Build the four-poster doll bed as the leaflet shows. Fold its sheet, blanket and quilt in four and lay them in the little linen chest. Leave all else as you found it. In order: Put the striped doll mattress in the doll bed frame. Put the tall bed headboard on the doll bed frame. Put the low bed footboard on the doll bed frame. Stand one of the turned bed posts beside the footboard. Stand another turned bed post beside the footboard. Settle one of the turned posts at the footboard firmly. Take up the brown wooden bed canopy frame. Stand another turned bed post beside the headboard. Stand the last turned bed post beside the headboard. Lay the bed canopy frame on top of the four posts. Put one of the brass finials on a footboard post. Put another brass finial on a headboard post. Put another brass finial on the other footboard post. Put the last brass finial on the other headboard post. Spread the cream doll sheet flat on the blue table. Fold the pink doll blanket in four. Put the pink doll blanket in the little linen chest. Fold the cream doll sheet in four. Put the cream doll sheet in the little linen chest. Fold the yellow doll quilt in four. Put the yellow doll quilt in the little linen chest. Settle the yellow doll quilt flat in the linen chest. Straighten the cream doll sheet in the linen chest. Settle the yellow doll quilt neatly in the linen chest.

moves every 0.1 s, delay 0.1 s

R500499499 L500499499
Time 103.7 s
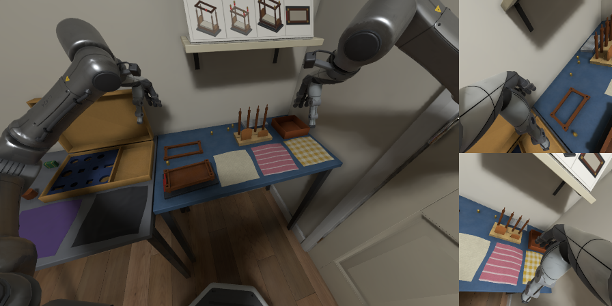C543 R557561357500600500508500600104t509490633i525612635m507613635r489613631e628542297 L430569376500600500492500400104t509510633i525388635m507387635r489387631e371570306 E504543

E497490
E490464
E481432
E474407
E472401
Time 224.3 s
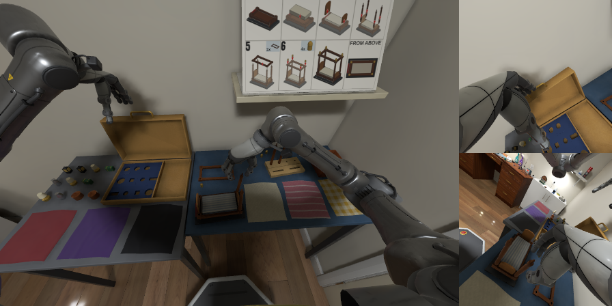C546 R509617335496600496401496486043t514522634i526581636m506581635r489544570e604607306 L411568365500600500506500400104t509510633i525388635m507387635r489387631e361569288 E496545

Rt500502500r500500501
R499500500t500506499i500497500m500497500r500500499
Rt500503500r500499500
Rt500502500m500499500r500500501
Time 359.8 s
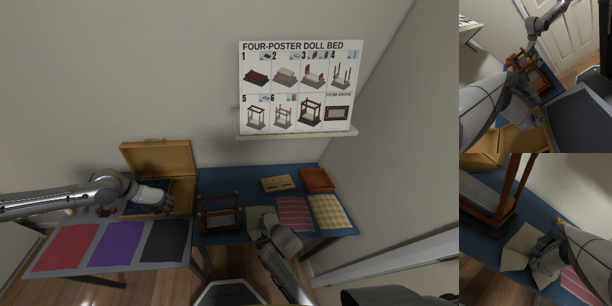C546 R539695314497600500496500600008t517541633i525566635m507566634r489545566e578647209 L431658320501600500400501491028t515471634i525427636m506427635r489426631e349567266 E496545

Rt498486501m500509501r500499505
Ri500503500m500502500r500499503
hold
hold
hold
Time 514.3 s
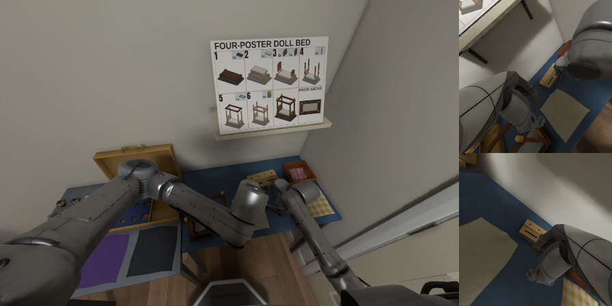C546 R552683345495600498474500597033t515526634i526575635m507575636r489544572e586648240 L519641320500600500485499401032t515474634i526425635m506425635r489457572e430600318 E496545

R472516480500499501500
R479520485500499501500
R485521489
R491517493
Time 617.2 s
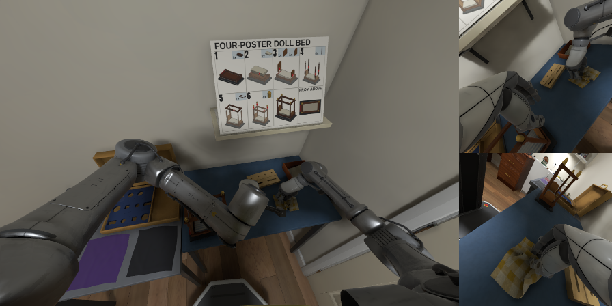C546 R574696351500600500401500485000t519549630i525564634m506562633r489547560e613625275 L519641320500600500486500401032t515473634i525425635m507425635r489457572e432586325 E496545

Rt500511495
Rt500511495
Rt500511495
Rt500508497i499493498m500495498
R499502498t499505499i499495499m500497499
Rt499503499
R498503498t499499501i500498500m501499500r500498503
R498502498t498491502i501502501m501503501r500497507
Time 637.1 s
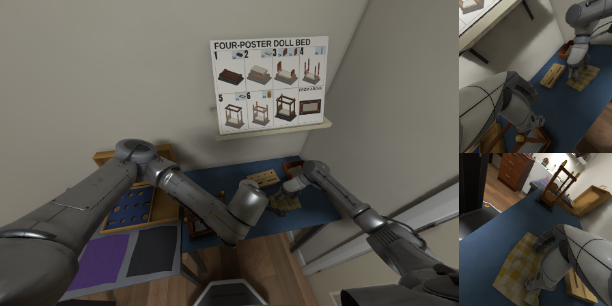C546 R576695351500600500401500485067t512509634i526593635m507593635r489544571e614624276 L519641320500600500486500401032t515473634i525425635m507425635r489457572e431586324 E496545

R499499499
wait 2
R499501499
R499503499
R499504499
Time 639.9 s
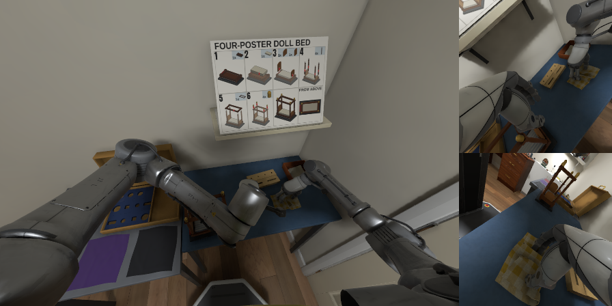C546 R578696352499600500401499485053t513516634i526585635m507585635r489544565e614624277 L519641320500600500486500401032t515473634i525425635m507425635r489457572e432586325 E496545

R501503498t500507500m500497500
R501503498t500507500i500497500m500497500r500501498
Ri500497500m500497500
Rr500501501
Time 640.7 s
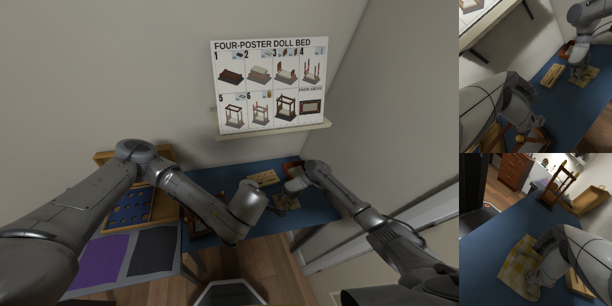C546 R578695352499600500401499485043t514521634i526580635m507580635r489545565e614624277 L519641320500600500486500401032t515473634i525425635m507425635r489457572e432586325 E496545

Ri500501500m500501500r500499505
R501504498t500499500r500499505
R501504498t500501500i500499500
R502503498t500506500i500497500m500498500r500500499
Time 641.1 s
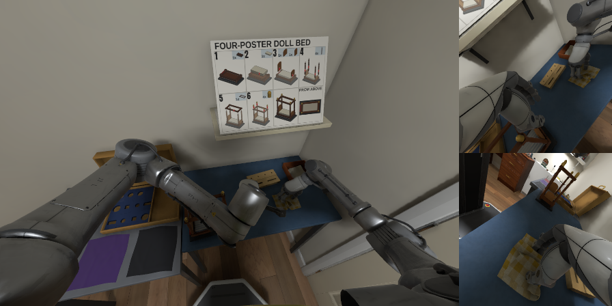C546 R579696352499600500401499485043t514522634i526581635m507581635r489543571e614624277 L519641320500600500486500401032t515473634i525425635m507425635r489457572e432586325 E496545

R502504498t500507499m500497499r500500497
R502504498t500506499i500497499m500497499r500500497
R501504498t500505500i500497500m500497500r500500497
Rt500503500r500500497
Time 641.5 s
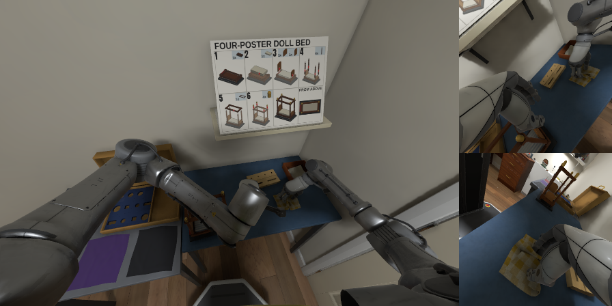C546 R580696352499600500401499484033t515528633i526577635m507578634r489544567e614623277 L519641320500600500486500401032t515473634i525425635m507425635r489457572e432586325 E496545

R500503498t500503500i500498500m500498500r500500497
Rt500504500i500497500m500498500r500501497
Rt500503500m500498500
Rt500503500i500497500m500498500r500501498
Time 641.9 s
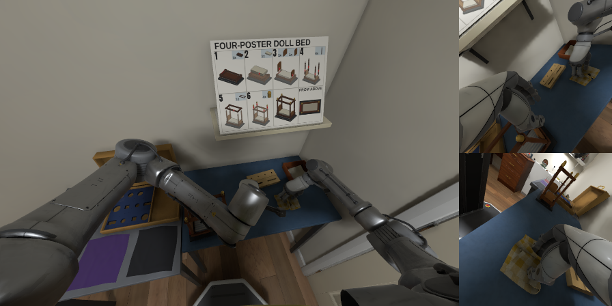C546 R580696352499600500401499485028t515531633i526575635m507575634r489544563e614623277 L519641320500600500486500401032t515473634i525425635m507425635r489457572e432586325 E496545

Rt500501500m500498500r500501499
R499504498m500499500r500501500
Rt499499500r500500502
Rr500499503
R499499499t499498501i500500501r500499503
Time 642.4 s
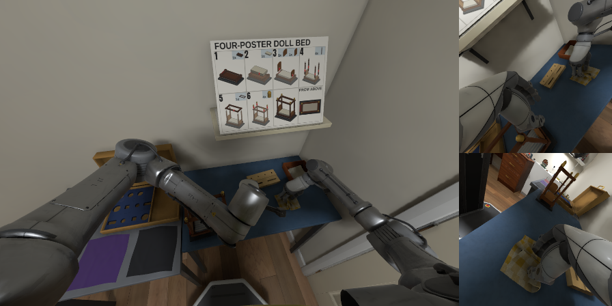C546 R580696352499600500401498485026t515531633i526573635m507574634r489545564e614623277 L519641320500600500486500401032t515473634i525425635m507425635r489457572e432586325 E496545

Rm500501501r500499503
Ri500501500
R499498498i500500499m500499500r500500502
R498495498i500499500
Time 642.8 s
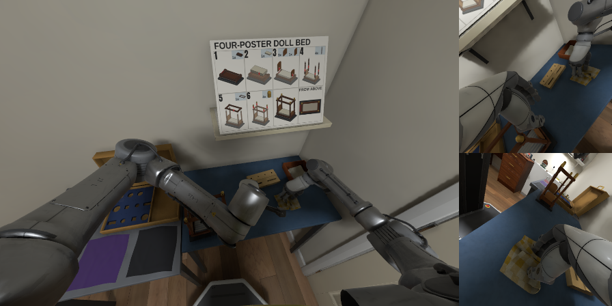C546 R580695352498600499401498485028t515530634i526573635m507574635r489544568e614623277 L519641320500600500486500401032t515473634i525425635m507425635r489457572e431586324 E496545

R498494498r500500501
R498494499501500499500t500499500r500499503
R497496499
R496497499500500499500r500500502
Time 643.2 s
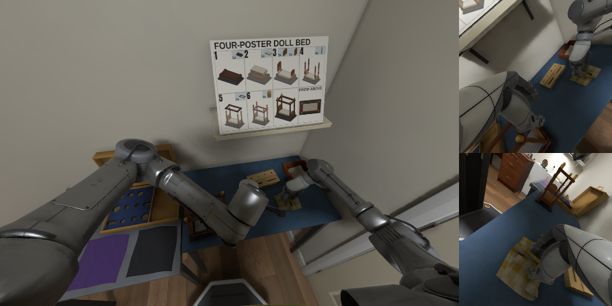C546 R579694352499600500401499485028t515529634i526572636m507573635r489543571e615623276 L519641320500600500486500401032t515473634i525425635m507425635r489457572e431586324 E496545

hold
hold
Ri500499500m500501500
Rt500502500i500498500m500498500
R498499499500500501500t500504499i500497499m500499500r500500499
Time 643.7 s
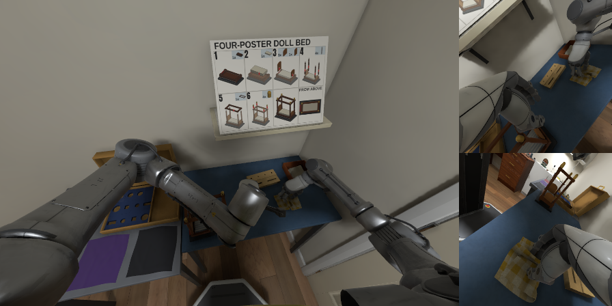C546 R579693352500600500401499485027t515529634i526571636m507573635r489544571e615623276 L519641320500600500486500401032t515473634i525425635m507425635r489457572e431586324 E496545

R497499499t500501500i500498500r500500501
R497500499t500503500i500498500m500497500r500500501
R498501498t500501500i499500500m500499500r500500501
R499502498t500506499i500497499m500497499r500500497
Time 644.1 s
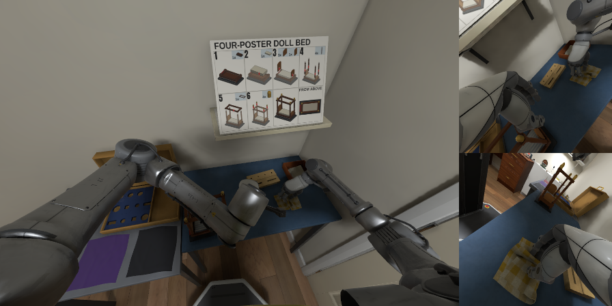C546 R578694352499600499401499485021t516532634i525569635m507570635r489544572e614623276 L519641320500600500486500401032t515473634i525425635m507425635r489457572e431586324 E496545

R499502499t500501500i500499500m500498500r500500499
R499501499t500501500m500499500
R499500499t500504499i500498500m500498500r500500498
Rt500498500i500501500m500501500r500500501
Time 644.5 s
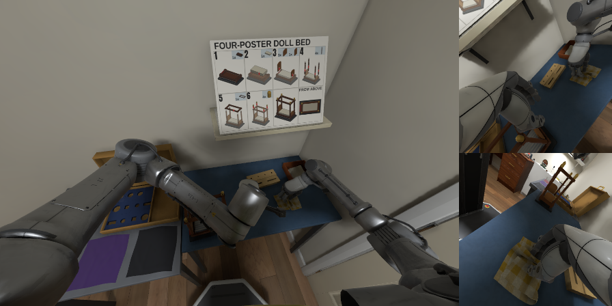C546 R578695352499600499401499485015t516536633i525567635m507568634r489544569e614623276 L519641320500600500486500401032t515473634i525425635m507425635r489457572e431586324 E496545

Rt500502500i500499500m500499500r500500501
Rt499497501i500501500m500500501r500500502
R499499499i500501500
R499501499
R499503499
R499503499
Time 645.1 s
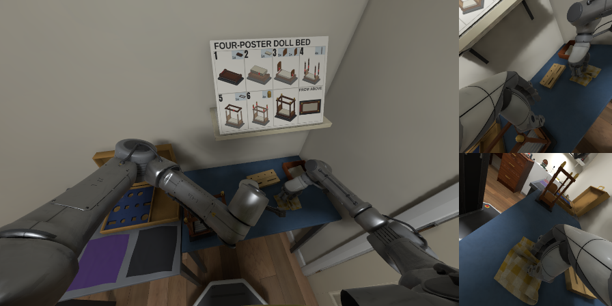C546 R578695352499600499401499485019t516533634i525568635m507568635r489543571e614624276 L519641320500600500486500401032t515473634i525425635m507425635r489457572e431586324 E496545

R499504499
hold
R499503499m500501500
hold
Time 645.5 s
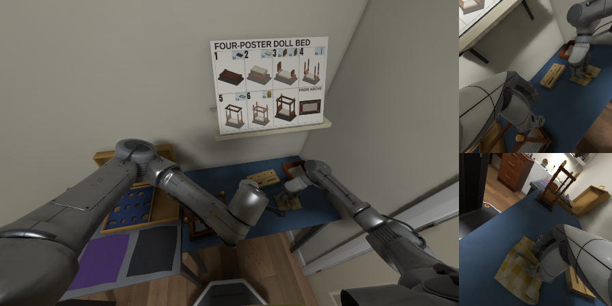C546 R578696352499600500401499485019t516533634i525568635m507568635r489543571e614624277 L519641320500600500486500401032t515473634i525425635m507425635r489457572e432586325 E496545

hold
Rt500499501
hold
Ri500500501
R499503498500500501500t500498501
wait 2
Rt500501500i500499499m500499500
R500503499m500498500
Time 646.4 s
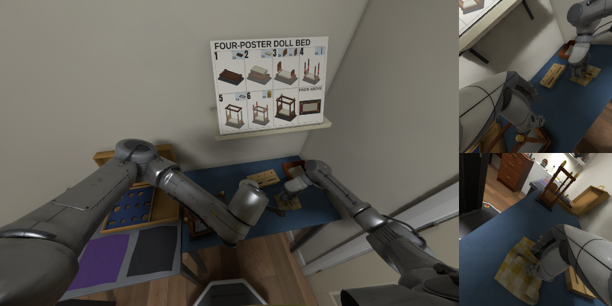C546 R578695352499600500401499485018t516533635i525567636m507569635r489543571e614624277 L519641320500600500486500401032t515473634i525425635m507425635r489457572e432586325 E496545

Rt500502500i500498500
R500503499i500501500m500500499
R500503499t500506498i500498499m500498499r500500499
R501503499t501510498i500496499m500496499r500500497
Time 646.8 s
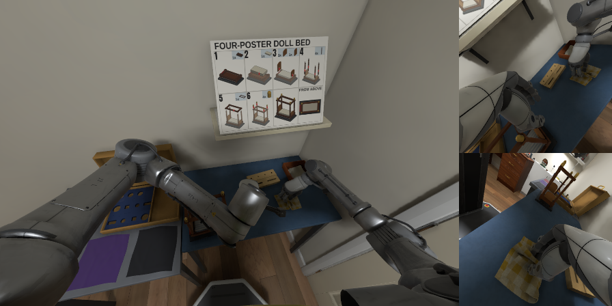C546 R579695352499600500401499485014t516536634i525566635m507567634r489543571e614624277 L519641320500600500486500401032t515473634i525425635m507425635r489457572e431586325 E496545

Rt501509497
R500501498t500505498r500500497
R501502498t499503500i499498500m500498500r500500497
Rt499501500r500500497
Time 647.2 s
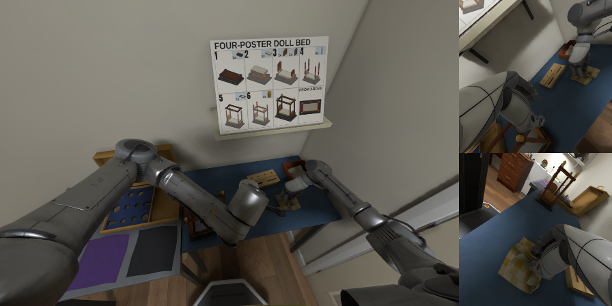C546 R579696352498600500401498485001t518545632i525562634m507563634r489544567e614624277 L519641320500600500486500401032t515473634i525425635m507425635r489457572e431586325 E496545

R502502499t499502500i500499500r500500497
R502503499t499502499i500498499m500498499r500501497
R502503499t499502500i500498500r500501497
Rt499502500r500501497
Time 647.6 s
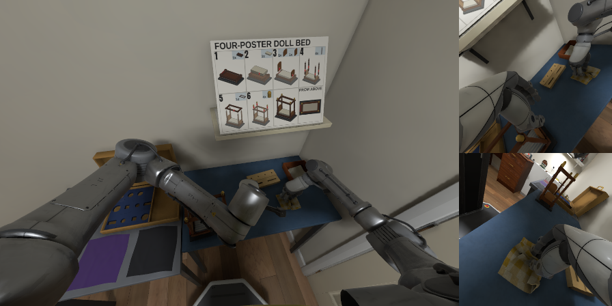C546 R579696352498600499401498485000t518545632i525562634m507562634r489544563e614623277 L519641320500600500486500401032t515473634i525425635m507425635r489457572e432586325 E496545

Rt499502500r500501498
Rt500503499i500497499m500498500r500501498
Rt500503499r500501499
Rt500503499r500501499
Rt500503499
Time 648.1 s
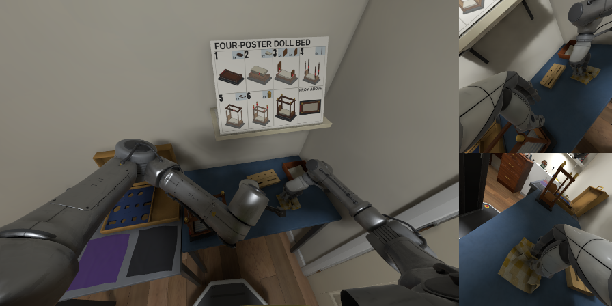C546 R580696352498600499401498485000t518546632i525561635m507561634r489546560e614623277 L519641320500600500486500401032t515473634i525425635m507425635r489457572e432586325 E496545

Rt500505498i499496499m500497499
Rt501512495i499492498m499493497r500500501
Rt501515494i498491497m499492497
Rt501515494
Rt501516494i498491497m500493497
R501500499t501516494r500500499
R500497499t501516494i499490497
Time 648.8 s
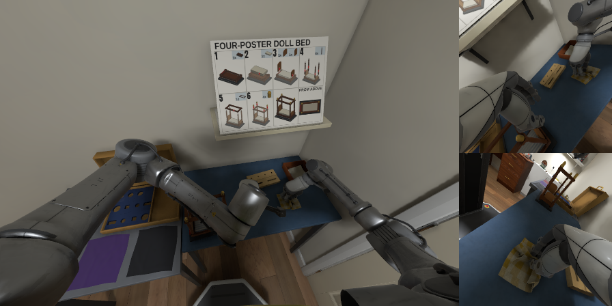C546 R580696352498600499401498485000t518546632i525562635m507560634r489546561e614623277 L519641320500600500486500401032t515473634i525425635m507425635r489457572e432586325 E496545

R500495499t501516493m499492496
R499492499t501516493i498489496
R499490499t501517493
R499490499t501516493
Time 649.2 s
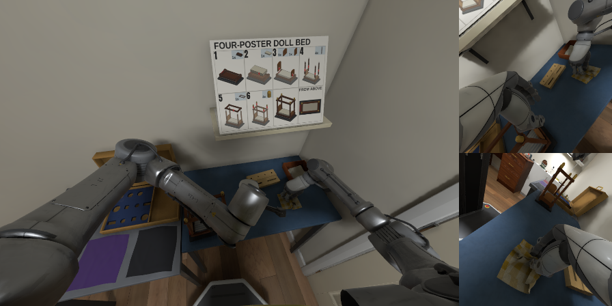C546 R579693352498600500401498485000t518547632i525561635m506559633r489546560e615623276 L519641320500600500486500401032t515473634i525425635m507425635r489457572e431586324 E496545

R500491499t501516493
R500491499t501516493
R499491499t501516493
R499491499t501516493
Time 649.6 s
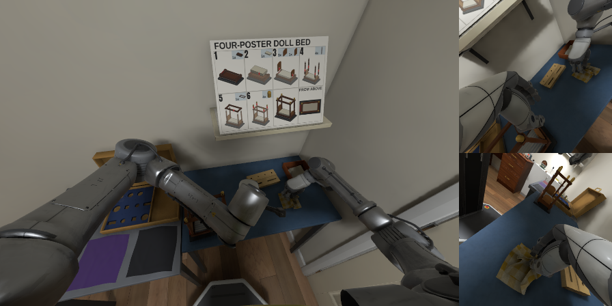C546 R580690352498600500401498485000t518547632i525561635m506558633r489546560e616622276 L519641320500600500486500401032t515473634i525425635m507425635r489457572e431586324 E496545

R499492498t501516493
R499492498t501516493
R499494499t501516493
Rt501516493
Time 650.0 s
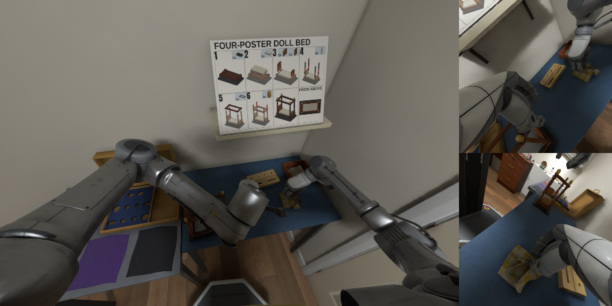C546 R580687352498600500401498485000t518547632i525561635m506558633r489546560e617621275 L519641320500600500486500401032t515473634i525425635m507425635r489457572e431586324 E496545

R499499499t501516493
Rt501516493
Rt501516493
Rt501516493
R499495499500502500500t501516493
R499489499500505499500t501516493
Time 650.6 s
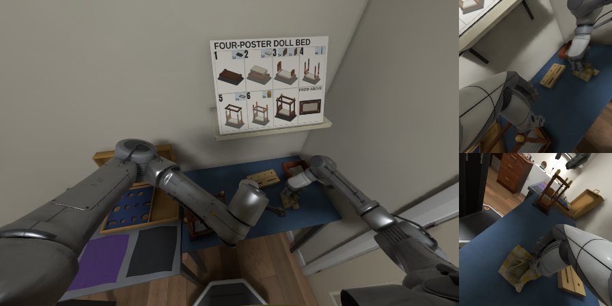C546 R580687352498600499401498486000t518547632i525561635m506558633r489546560e617621275 L519641320500600500486500401032t515473634i525425635m507425635r489457572e431586324 E496545

R500483499500509498500t501516493
R502479500500512498500t501516493
R504481501500514498500t501516493
R505487501500514498500t501516493
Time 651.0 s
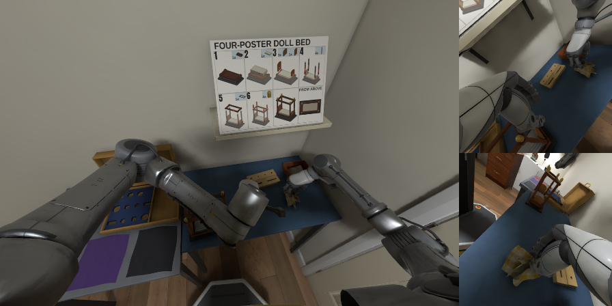C546 R581680352501600499400501501000t518547632i525561635m506558633r489546560e621620271 L519641320500600500486500401032t515473634i525425635m507425635r489457572e431586324 E496545

R506492501500514498500t501516493
R507494501500515498500t501516493
R507496501499515498500t501516493
R508496501499514498500t501516493
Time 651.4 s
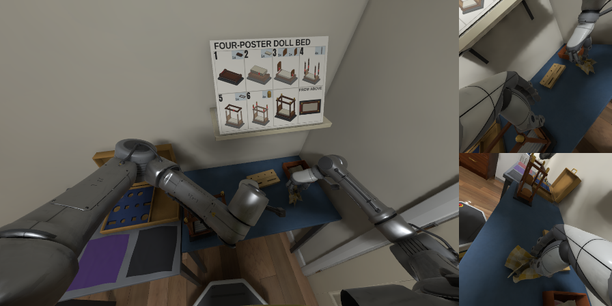C546 R584678353503600498402504522000t518547632i525561635m506558633r489546560e623620267 L519641320500600500486500401032t515473634i525425635m507425635r489457572e431586324 E496545

R508496501500514498500t501516493
R509496501500514497500t501516493
R509496502500515497500t501516493
R508496502500515498500t501516493
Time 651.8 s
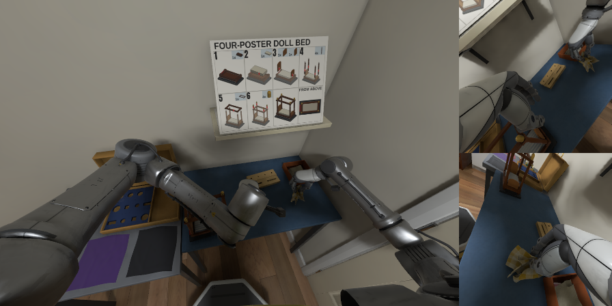C546 R588676354506600496409507541000t518547632i525561635m506558633r489546560e624621263 L519641320500600500486500401032t515473634i525425635m507425635r489457572e431586324 E496545

R508497502500514498500t501516493
R509498502499514498500t501516493
R509497503499514498500t501516493
R509497503499514498500t501516493
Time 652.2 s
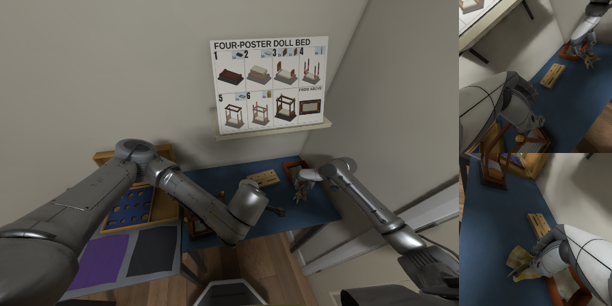C546 R592676355507600493419510558000t518547632i525561635m506558633r489546560e623622260 L519641320500600500486500401032t515473634i525425635m507425635r489457572e431586324 E496545

R510497504499514498500t501516493
R510498504498515498500t501516493
R510499504498515498500t501516493
R510499504498514498500t501516493
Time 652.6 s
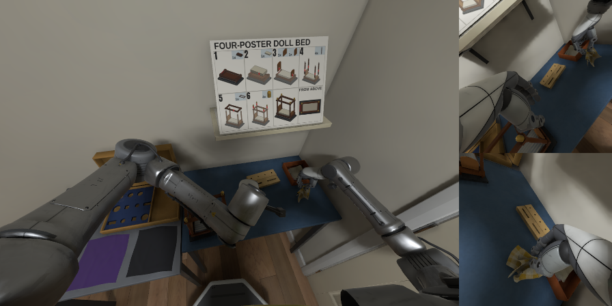C546 R596675357508599489433513573000t518547632i525561635m506558633r489546560e623623260 L519641320500600500486500401032t515473634i525425635m507425635r489457572e431586324 E496545

R511499505498514498500t501516493
R511498505498514498500t501516493
R510499505498514498500t501516493e492506505
R510499505498514498500t501516493
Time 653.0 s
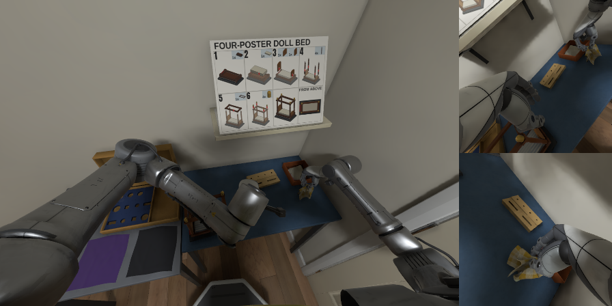C546 R601675359507598484450517585000t518547632i525561635m506558633r489546560e621624260 L519641320500600500486500401032t515473634i525425635m507425635r489457572e431586324 E496545

R510499505498514498500t501516493
R511499505498514498500t501516493
R511499505498514498500t501516493
R511499505498514498500t501516493
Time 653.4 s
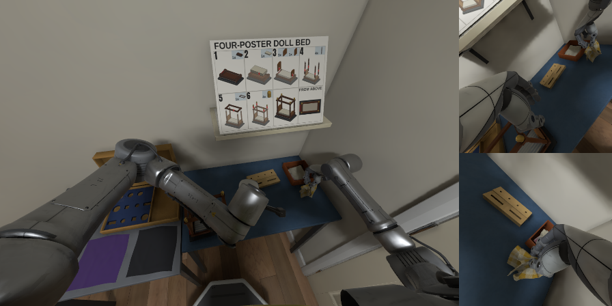C546 R606675361505598479468521592000t518547632i525561635m506558633r489546560e619626262 L519641320500600500486500401032t515473634i525425635m507425635r489457572e431586324 E496545

R509499505498513498500t501516493
R507499503498510498500t501516493
R504499502499507498500t501516493
Rt501516493
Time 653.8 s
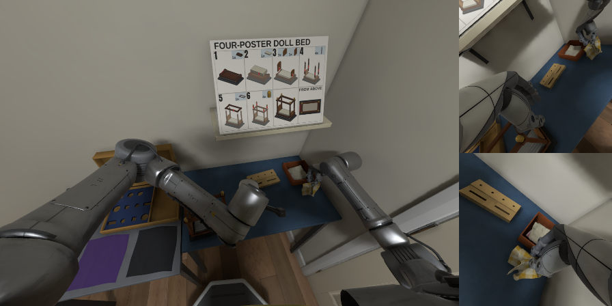C546 R609675363504597476483524595000t518547632i525561635m506558633r489546560e617626264 L519641320500600500486500401032t515473634i525425635m507425635r489457572e431586324 E496545

Rt501516493
Rt501516493
Rt501516493
Rt501516493
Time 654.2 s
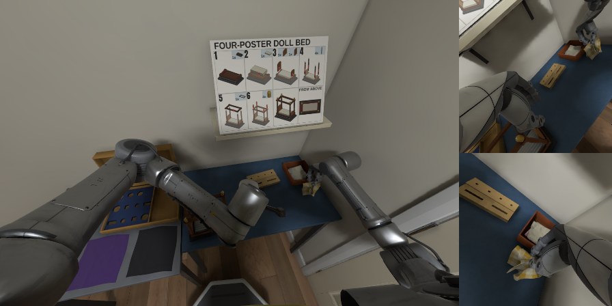C546 R609676363504597476483524596000t518547632i525561635m506558633r489546560e617627264 L519641320500600500486500401032t515473634i525425635m507425635r489457572e431586324 E496545

Rt501516493
Rt501516493
Rt501516493
R500498500t501516493
R500499504500499500500t501516493
R500500509500498499500t501516493
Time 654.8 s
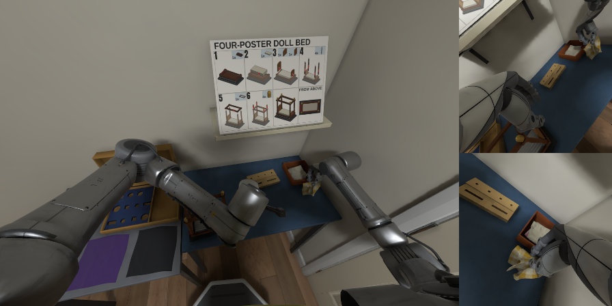C546 R609675364504597476483524595000t518547632i525561635m506558633r489546560e617626265 L519641320500600500486500401032t515473634i525425635m507425635r489457572e431586325 E496545

R500502511t501516493 L499499499
R500501512500498498500t501516493
R500501511500498498500t501516493
R500500511500498498500t501516493
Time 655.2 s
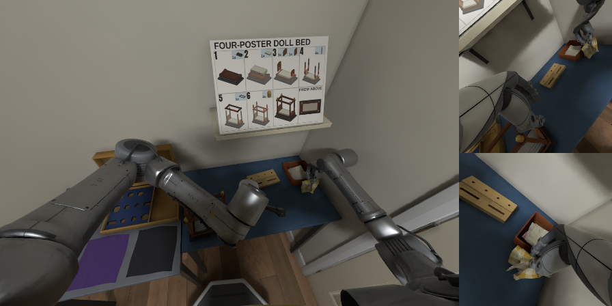C546 R610677369507597476481525595000t518547632i525561635m506558633r489546560e616625270 L519641320500600500486500401032t515473634i525425635m507425635r489457572e431586324 E496545

R500501511500498499500t501516493
R500501511500498499500t501516493
R499501511500498498500t501516493
R498500511t501516493
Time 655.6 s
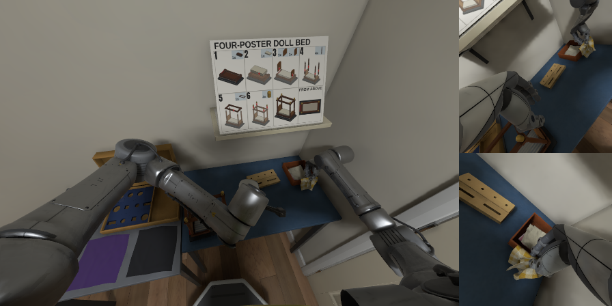C546 R610678374510596475478526594000t518547632i525561635m506558633r489546560e614624276 L519641320500600500486500401032t515473634i525425635m507425635r489457572e431586324 E496545

R497500511500499499500t501516493
R497499511500498499500t501516493
R497499511t501516493
R497500511500499498500t501516493
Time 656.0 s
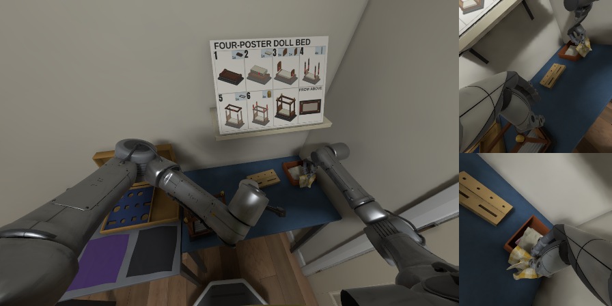C546 R610678379511596475477527593000t518547632i525561635m506558633r489546560e612622281 L519641320500600500486500401032t515473634i525425635m507425635r489457572e431586324 E496545

R496500511500499498500t501516493
R496500511t501516493
R496500511500499499500t501516493
R497501511t501516493
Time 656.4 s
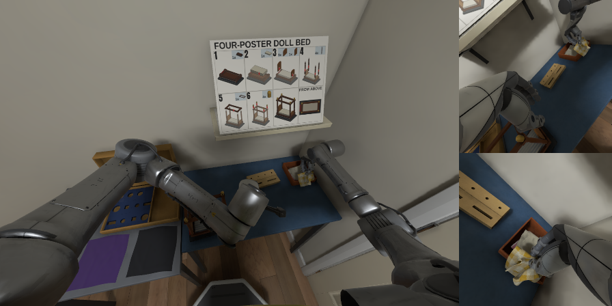C546 R609679384513596475476528593000t518547632i525561635m506558633r489546560e609621286 L519641320500600500486500401032t515473634i525425635m507425635r489457572e431586324 E496545

R497501511t501516493
R497502510t501516493
R497503510501499500500t501516493
R497504510t501516493
